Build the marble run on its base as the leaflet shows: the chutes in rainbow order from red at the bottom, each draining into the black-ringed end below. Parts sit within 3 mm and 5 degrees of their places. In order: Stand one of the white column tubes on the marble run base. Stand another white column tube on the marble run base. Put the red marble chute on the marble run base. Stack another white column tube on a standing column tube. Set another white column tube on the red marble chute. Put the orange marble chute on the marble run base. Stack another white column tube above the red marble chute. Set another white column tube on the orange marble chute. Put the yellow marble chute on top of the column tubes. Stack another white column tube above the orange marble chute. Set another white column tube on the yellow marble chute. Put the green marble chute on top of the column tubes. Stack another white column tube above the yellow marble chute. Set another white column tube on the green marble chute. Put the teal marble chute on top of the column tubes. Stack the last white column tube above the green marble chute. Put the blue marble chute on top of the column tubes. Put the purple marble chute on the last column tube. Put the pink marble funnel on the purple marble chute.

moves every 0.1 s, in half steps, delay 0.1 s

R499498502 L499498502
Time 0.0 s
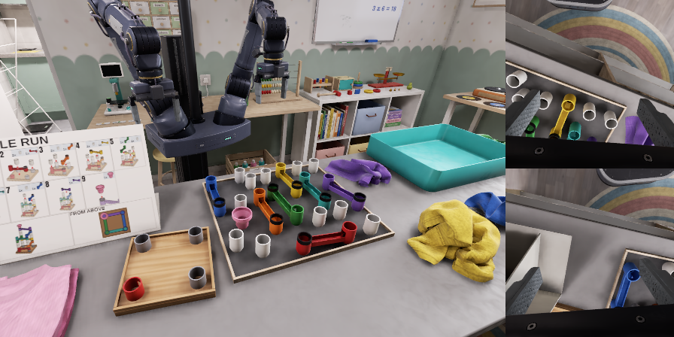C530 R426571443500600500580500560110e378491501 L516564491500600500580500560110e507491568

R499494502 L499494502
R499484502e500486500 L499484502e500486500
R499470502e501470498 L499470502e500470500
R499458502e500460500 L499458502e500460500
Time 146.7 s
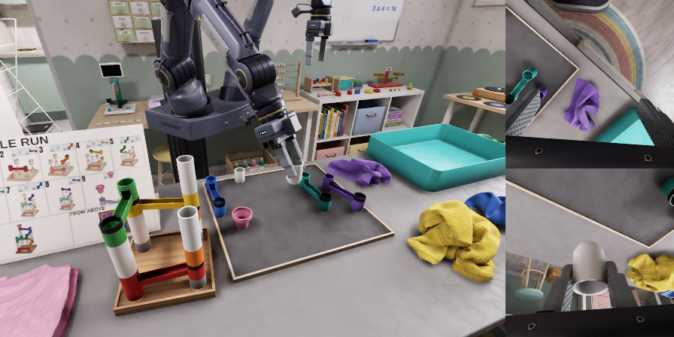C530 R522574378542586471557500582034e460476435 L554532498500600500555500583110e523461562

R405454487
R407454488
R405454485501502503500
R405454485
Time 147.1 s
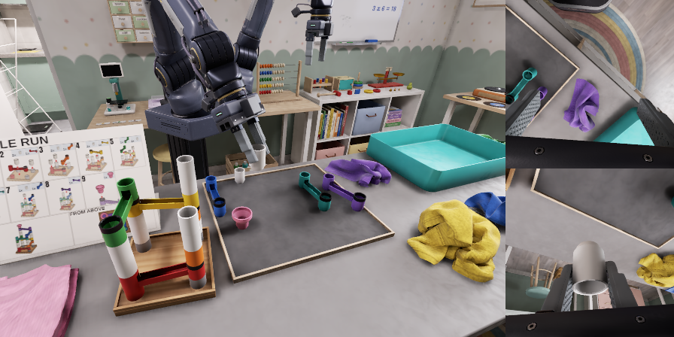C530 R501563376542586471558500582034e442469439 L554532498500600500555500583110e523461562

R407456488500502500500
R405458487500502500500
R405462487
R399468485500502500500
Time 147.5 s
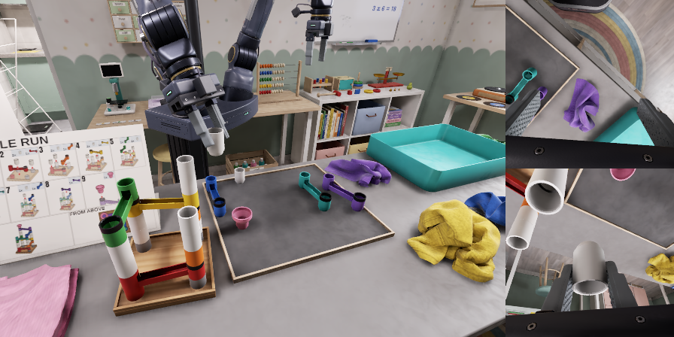C530 R479553373541586470559500581034e429464447 L554532498500600500555500583110e523461562

R397476484
R395486486500502500500
R395494486
R397502486501502503500
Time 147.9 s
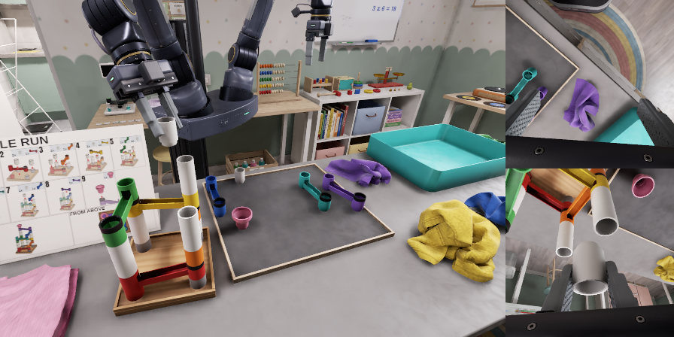C530 R455547370541586469560500580034e423462452 L554532498500600500555500583110e523461562

R401512486
R429548491500502500500
R460580494
R484580496499502502500
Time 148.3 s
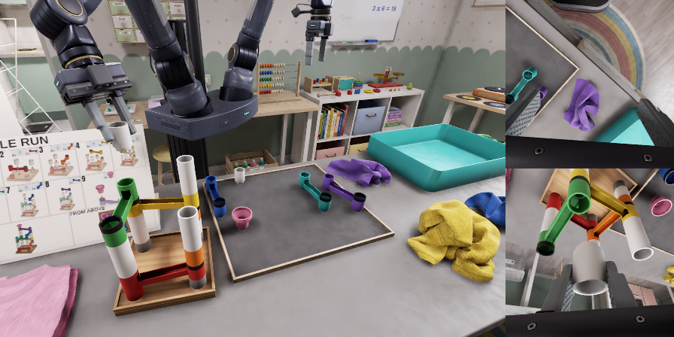C530 R435551367541586469561500580034e422464450 L554532498500600500555500583110e523461562

R496560499
R502534501
hold
hold
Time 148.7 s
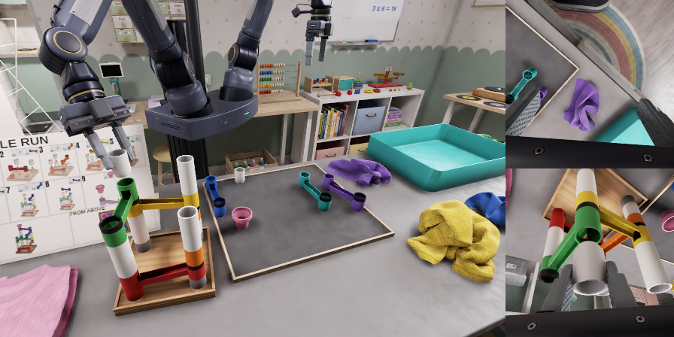C530 R432564367540586469561500579034e422467443 L554532498500600500555500583110e523461562

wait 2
R504500499
R504498499
R504498499
hold
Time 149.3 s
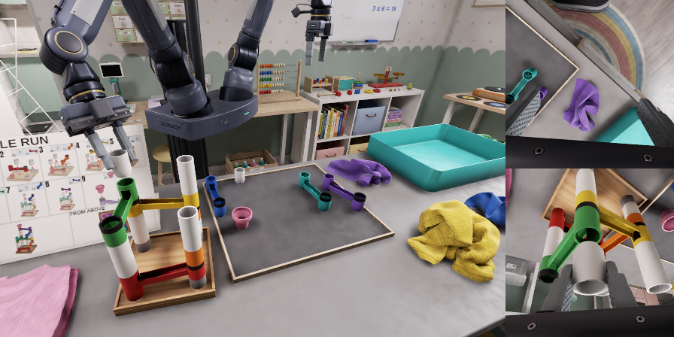C530 R433564367540586469561500579034e422467443 L554532498500600500555500583110e523461562

hold
R504516501
R504528501
R502528501
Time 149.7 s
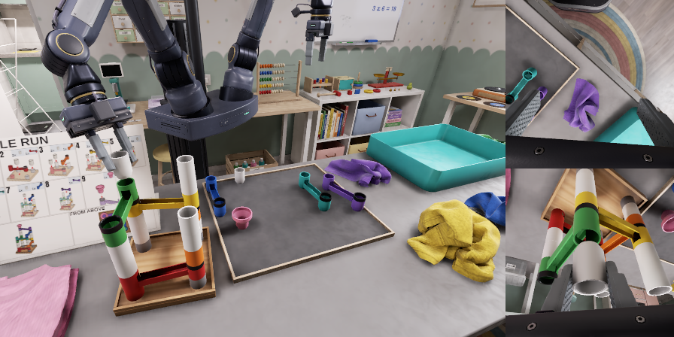C530 R433566367540586469561500579034e422467443 L554532498500600500555500583110e523461562

R503522499
R503516499
R502514501
R502510501
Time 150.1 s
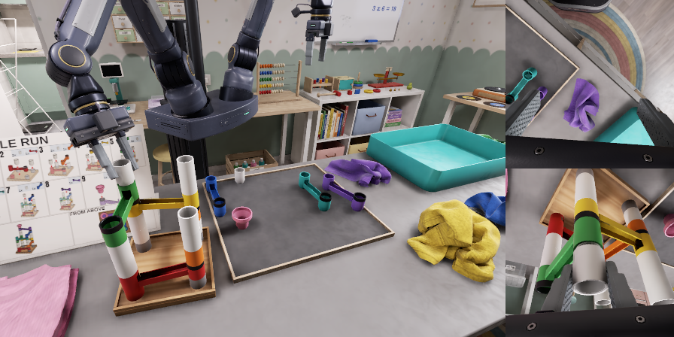C530 R433570367540586469561500579034e422469440 L554532498500600500555500583110e523461562

hold
hold
R503502499502500501514
hold
hold
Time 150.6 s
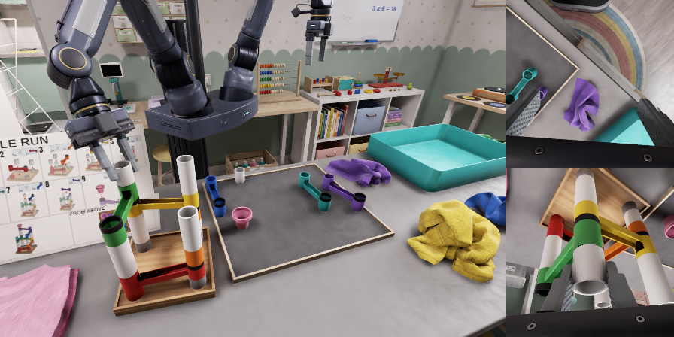C530 R433571367540586469561500579034e422469440 L554532498500600500555500583110e523461562

hold
hold
hold
R502496501
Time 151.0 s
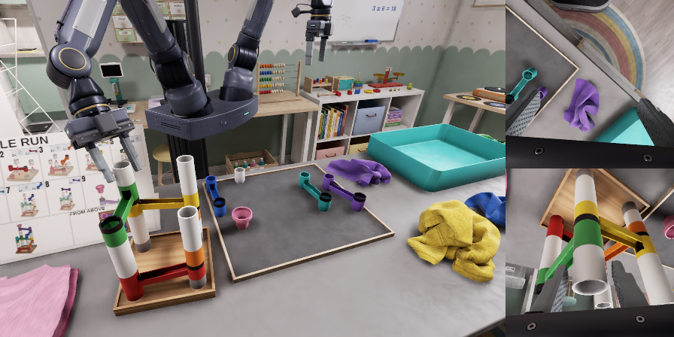C530 R433571367540586469561500579048e422469440 L554532498500600500555500583110e523461562

R502476501
R503452499
R503424499502502501500
R506408502503506503500
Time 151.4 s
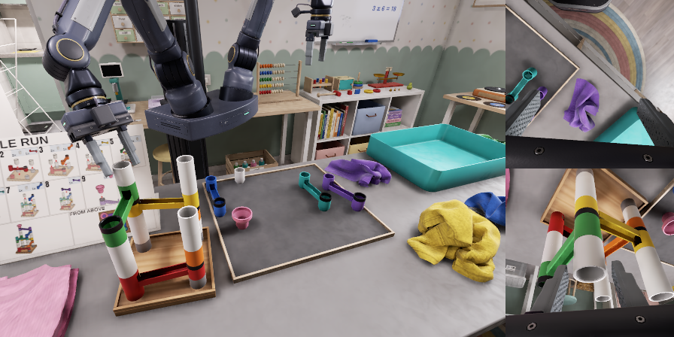C530 R432565367540586469561500579048e422467443 L554532498500600500555500583110e523461562

R522410510504508506500
R543426522507510509489
R569462533507512509500
R587498542508512507500
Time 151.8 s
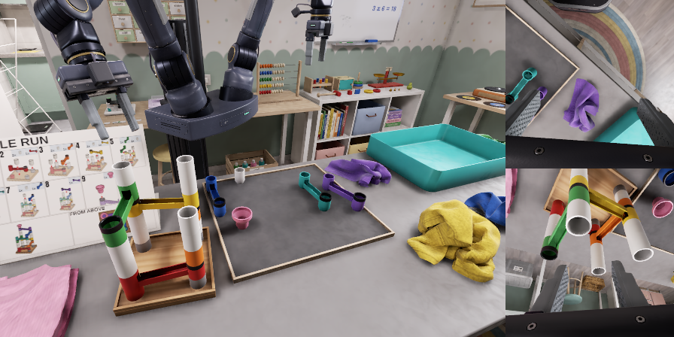C530 R437546370535589469566500575048e421461454 L554532498500600500555500583110e523461562

R593526544508512507500
R589538542508512507500
R587546542508510507500
R585550541508510507500
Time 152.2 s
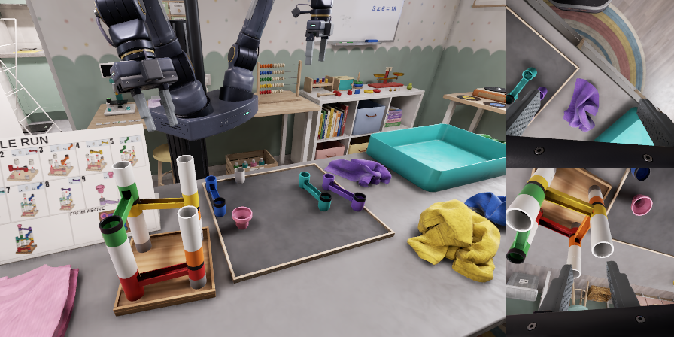C530 R455549379527592472572500569037e422460457 L554532498500600500555500583110e523461562

R586552544508512507500
R584550543509512505500
R583550540509512505500
R585550541509512505500
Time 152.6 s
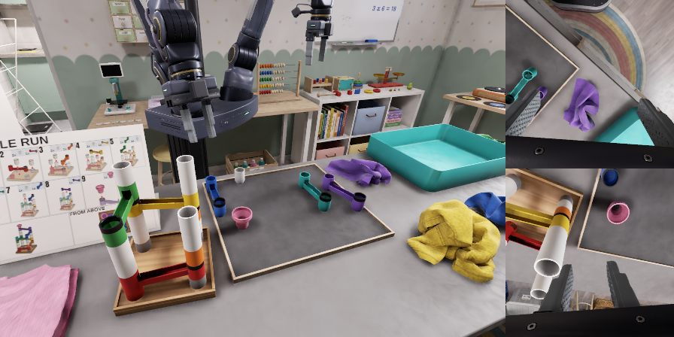C530 R473560389520595475577500563037e427462451 L554532498500600500555500583110e523461562

R585550541509512505500
R585548541509510505500
R584550543509510505500
R585550541509512505500
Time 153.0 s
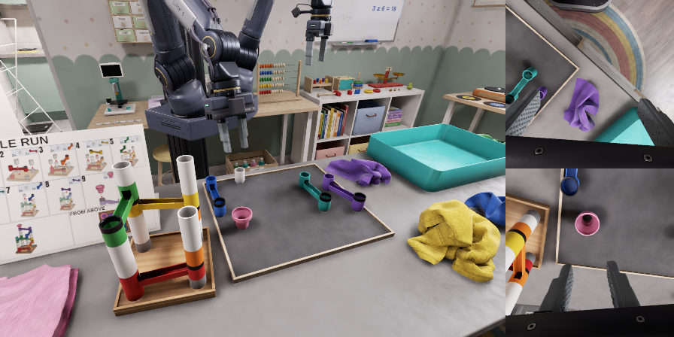C530 R491571398514597480583500556037e441466443 L554532498500600500555500583110e523461562

R585550541509512505500
R585548541509510505500
R585548541509510503500
R586550539509510503500
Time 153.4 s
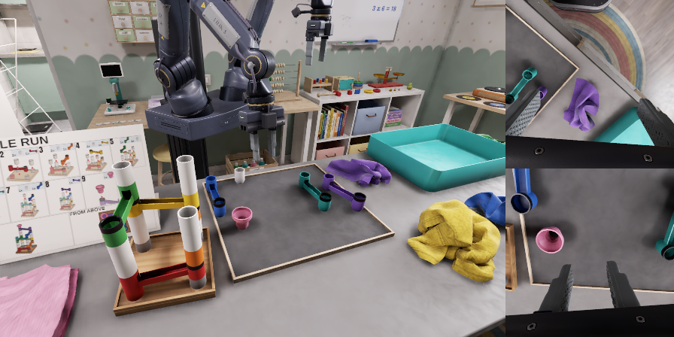C530 R509582408508599486587500549037e459473439 L554532498500600500555500583110e523461562

R588550540509510505500
R587550542509512505500
R587550542509512503500
R586550539508510503500
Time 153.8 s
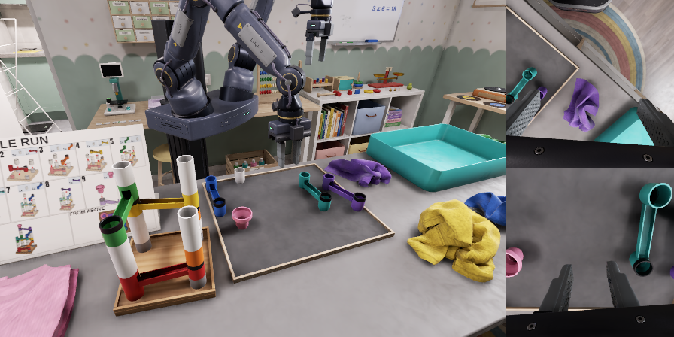C530 R528592418503600492591500541037e477483439 L554532498500600500555500583110e523461562

R588550540508510503500
R580548537508510503500
R557548525506506500500
R534544512504502499500
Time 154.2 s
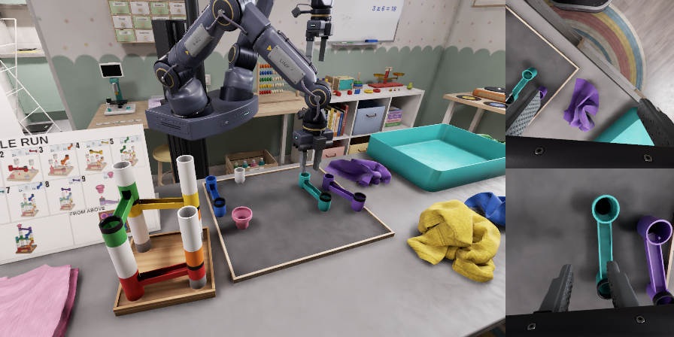C530 R545603427500600498594501534037e492496441 L554532498500600500555500583110e523461563

R516528504
R507512498500500500500
hold
hold
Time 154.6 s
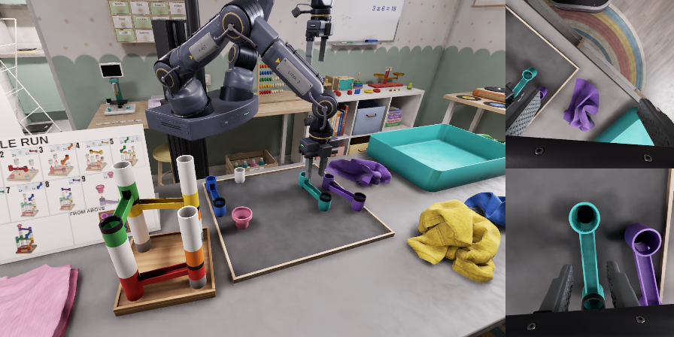C530 R549608430500600500595500533037e496502441 L554532498500600500555500583110e523461563

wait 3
R504504495
hold
R506504496
hold
hold
R508520490
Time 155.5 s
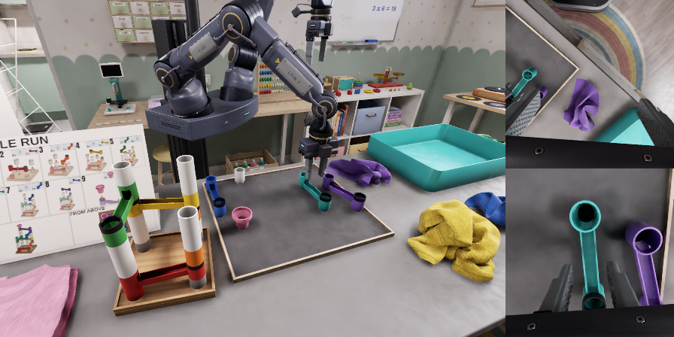C530 R549608429500600500594500533037e496502441 L554532498500600500555500583110e523461563

R510536484
R509548486
R508550490
R506546494
